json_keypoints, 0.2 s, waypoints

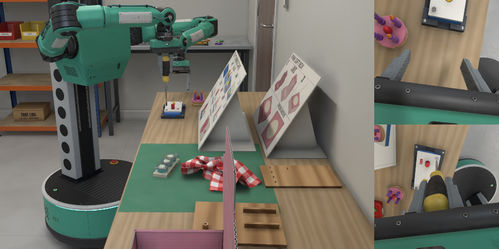R 568 -86 196, 0 -1 -100, -54 -84 0, 29. L 473 106 68, 28 -41 -87, -82 -58 0, 86. Base. Camera 1679 -1422 582, -57 75 -34, 80 60 -1
{"right": {"points": [568.0, -85.7, 316.4, 581.8, -66.0, 196.4, 555.2, -106.9, 196.5]}, "left": {"points": [439.1, 155.1, 172.7, 429.7, 75.7, 68.7, 516.3, 136.8, 68.2]}, "base": [0.0, 0.0, 0.000]}

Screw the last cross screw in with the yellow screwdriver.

{"right": {"points": [568.2, -79.4, 326.8, 569.2, -69.9, 206.7, 566.8, -90.7, 206.8]}, "left": {"points": [439.1, 155.2, 172.5, 429.7, 75.7, 68.6, 516.4, 136.8, 68.1]}, "base": [-0.1, 0.2, 0.000]}
